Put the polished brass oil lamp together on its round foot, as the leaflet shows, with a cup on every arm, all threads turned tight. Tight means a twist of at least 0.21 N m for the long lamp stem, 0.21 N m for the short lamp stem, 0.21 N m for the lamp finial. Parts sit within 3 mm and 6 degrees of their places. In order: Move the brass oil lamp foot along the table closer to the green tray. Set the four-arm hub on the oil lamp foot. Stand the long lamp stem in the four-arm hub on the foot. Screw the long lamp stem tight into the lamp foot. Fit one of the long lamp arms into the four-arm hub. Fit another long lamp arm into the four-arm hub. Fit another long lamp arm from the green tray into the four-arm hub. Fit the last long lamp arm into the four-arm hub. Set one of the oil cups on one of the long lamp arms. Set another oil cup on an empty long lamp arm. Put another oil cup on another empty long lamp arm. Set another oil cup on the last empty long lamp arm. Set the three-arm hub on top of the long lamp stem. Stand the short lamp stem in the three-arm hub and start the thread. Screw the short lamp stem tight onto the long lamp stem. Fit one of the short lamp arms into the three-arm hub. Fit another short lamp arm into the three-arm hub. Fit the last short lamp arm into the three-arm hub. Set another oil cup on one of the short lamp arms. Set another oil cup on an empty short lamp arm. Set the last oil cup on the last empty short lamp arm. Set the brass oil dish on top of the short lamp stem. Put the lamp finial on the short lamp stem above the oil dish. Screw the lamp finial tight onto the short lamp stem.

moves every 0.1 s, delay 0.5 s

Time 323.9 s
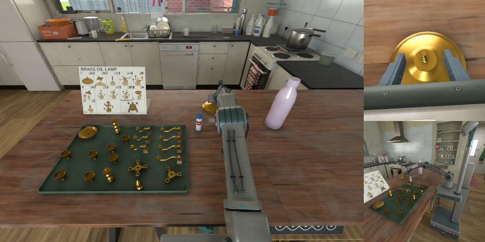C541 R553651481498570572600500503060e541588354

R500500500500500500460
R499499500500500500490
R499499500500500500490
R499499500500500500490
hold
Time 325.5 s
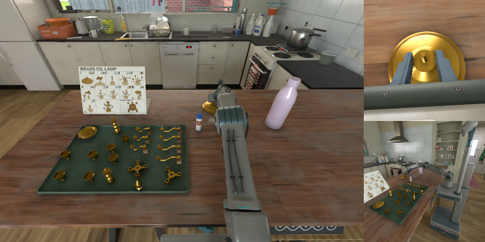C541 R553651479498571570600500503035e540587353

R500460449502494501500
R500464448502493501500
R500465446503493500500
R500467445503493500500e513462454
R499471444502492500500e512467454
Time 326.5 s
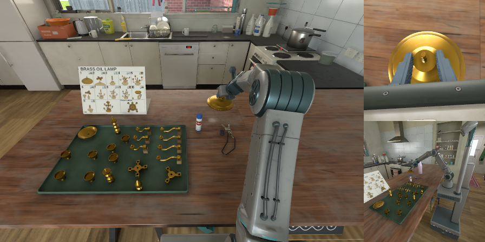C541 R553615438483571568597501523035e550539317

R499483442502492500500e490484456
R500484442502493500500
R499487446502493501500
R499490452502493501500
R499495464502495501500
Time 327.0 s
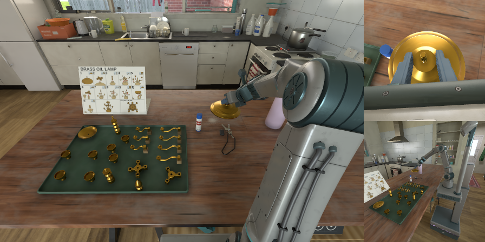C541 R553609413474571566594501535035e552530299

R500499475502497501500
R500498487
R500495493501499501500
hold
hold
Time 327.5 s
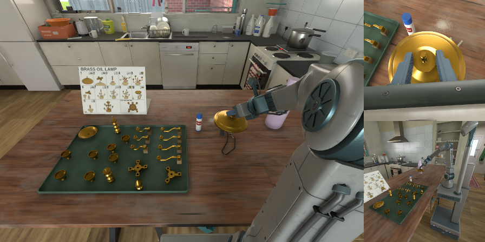C541 R553607387467571562588500547035e544523278

hold
R501492498502500501500
hold
B498500504
B495500511
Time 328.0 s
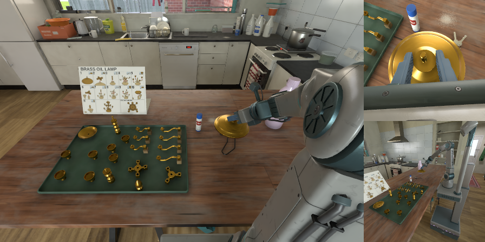C541 R553608384465571562588500548035e544523276

B490500520
R499492496 B485500529
B481499537
B477499545
B474499552
R499493497 B470498557
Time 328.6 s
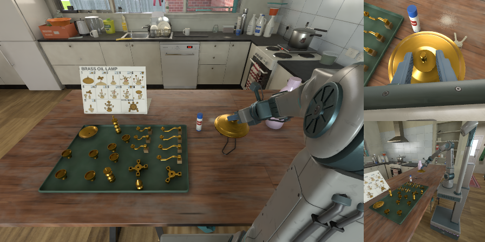C541 R553608384465570562588500548035e543523275

B467498564
B464498570
B462497574
R501492496502500501500 B459497580
B457497583
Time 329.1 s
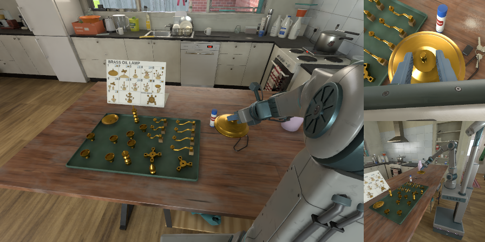C541 R552608384465570562588501548035e544523276

R500492496 B456496585
B455496589
B454496590
B453496589
B453496590
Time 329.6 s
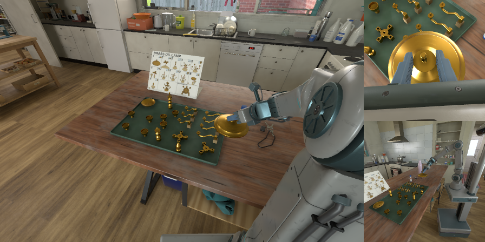C541 R552608384465570562588500548035e544523276

B454496590
B455496587
B456496585
B458496581
B460496577
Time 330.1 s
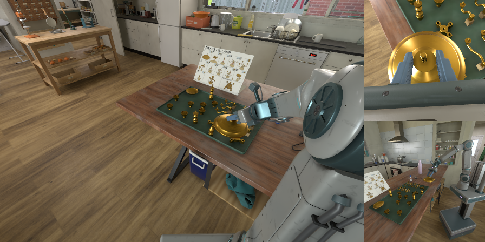C541 R552608384465570563588501548035e543523274

B462497572
R502493498502500500500 B465497566
B468497560
B472498555
B475498546
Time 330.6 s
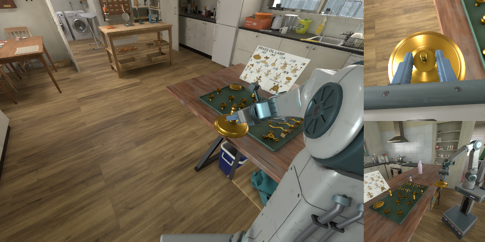C541 R552608384465570563588501548035e543523274

R502492497 B479498539
B483499533
R502492497 B488499524
B492499517
R503493498 B496499510
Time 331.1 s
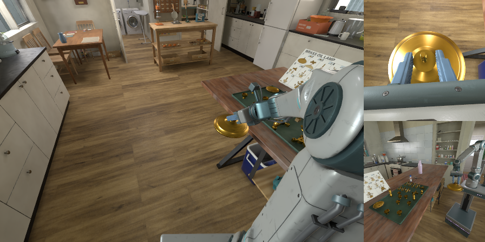C541 R552608384465569563587500548035e543523275

B502499505
B511499502
B521499502
R501494499 B532499505
B542500508
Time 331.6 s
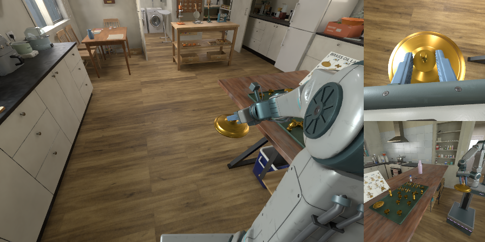C541 R553608384465569563588500548035e543523276

R500493499501500501500 B551500510
R500493499 B558501508
B565501507
B570501506
B573501504
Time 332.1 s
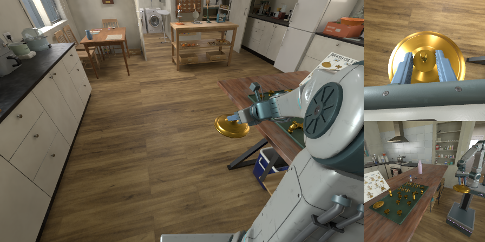C541 R553608384465570563588500548035e543523276

B574501504
B575501503
B573502502
B570502502
B565501500
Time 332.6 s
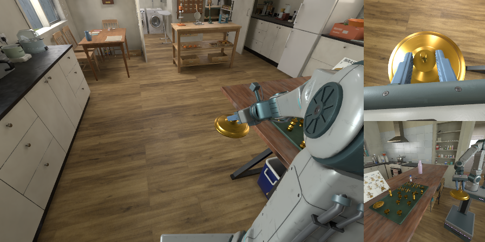C541 R553608384465570563588500548035e544523280

B560501498
B552501498
B544501499
B534501498
B524501497
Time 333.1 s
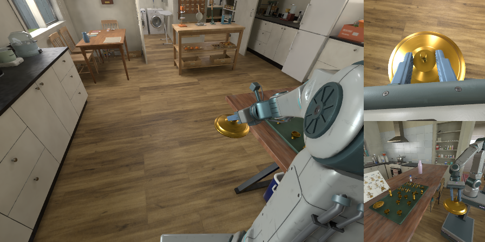C541 R553608384465570563588500548035e544523276

B513501497
B505501496
B502501492
B503501485
R501493498 B505501476
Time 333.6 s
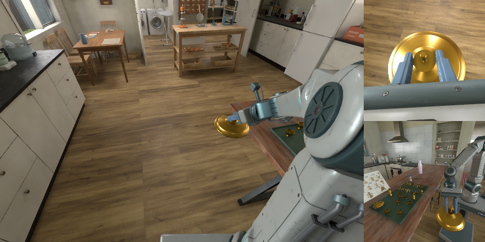C541 R553608384465570563588500548035e544523276

B507501467
R502493497 B509501459
B511501452
B513500445
B514500437
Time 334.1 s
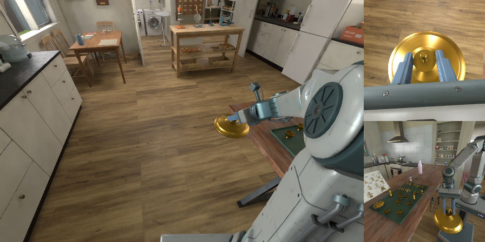C541 R553608384465570563588500548035e544523276

R502492497 B516500430
B517500424
B518499418
R501493498 B519499412
R502493497 B520499409
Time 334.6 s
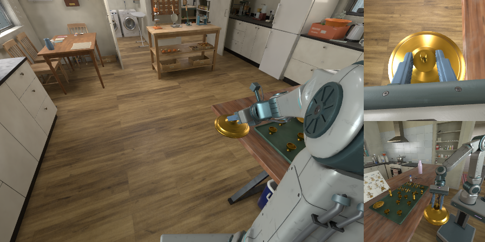C541 R553608384465570563588500548035e544523276

B521499407
B521499404
R501493497501501501500 B522498402
B522498401
B522498401
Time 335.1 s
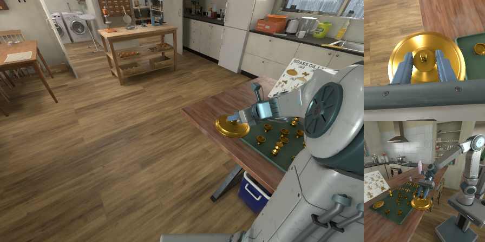C541 R553608384465570563588500548035e544523276

B521498403
R501492496 B521498405
R501492496 B521498408
B520498412
B519498417
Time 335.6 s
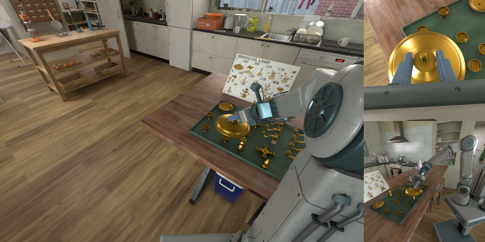C541 R553608384466570563588500547035e545523277

B518498422
B517499429
B515499435
R499492497 B514499442
B512499448
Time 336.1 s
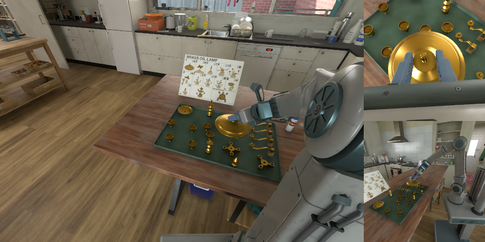C541 R553608384466570563588501548035e545523277

B510499456
R500493497 B508499465
R500493496502499501500 B506499474
R499493497 B505500482
B503500491
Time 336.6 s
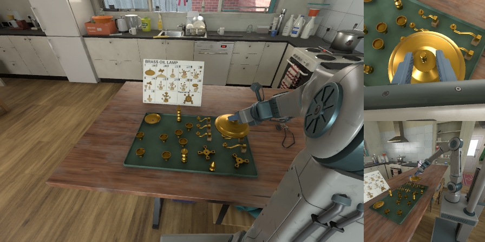C541 R553608384466570563588501548035e544523276

hold
hold
hold
hold
hold
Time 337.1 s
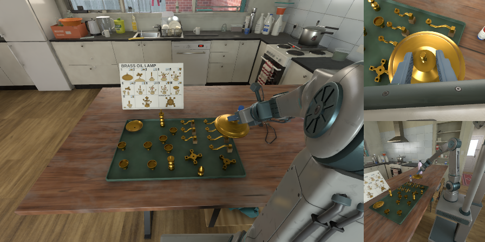C541 R553608384465569563587501548035e544523276

R507490494501501501500 B500500500
R514487492501502501500
R528488488502504500500
R537493485502506500500
R546501482502507500500
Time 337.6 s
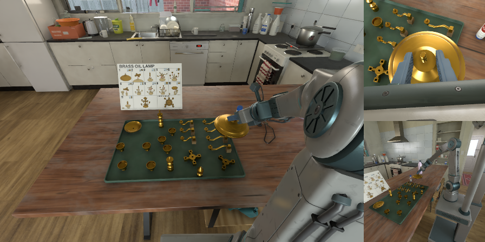C541 R553608384465569563588501548035e544523276

R549506481501508501500
R550510480501508500500
R549512480501508500500
R547515481502507500500
R546517482502507501500
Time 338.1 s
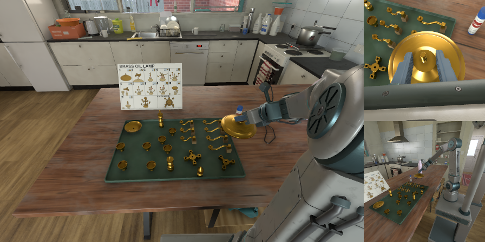C541 R562607381468569564590500544035e544523275

R544521482501507501500
R542524482501507500500
R538529483501506500500
R534532485501505500500
R526534487501504501500
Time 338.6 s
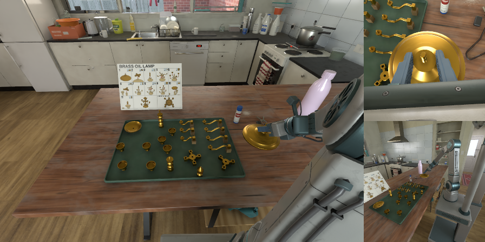C541 R588616372477569569595500531035e554525279

R519533490501503501500e533517510
R510529492e527514509
R504521495e520512507
R498512497501500500500e511509505
R496506498e507506501
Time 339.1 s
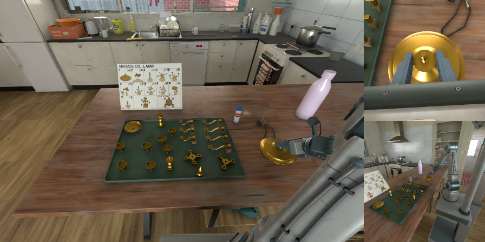C541 R606632366484569570598500522035e566529285

R497502497e505505501
R499500497e504504501
R499499497e503503501
R499499497e504503500
R499501497e504504500
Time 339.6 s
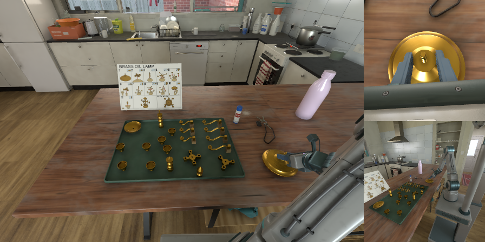C541 R612649364487569571598500519035e579537290

R499502497e504504499
R499503497e504505500
Re503503500
hold
hold
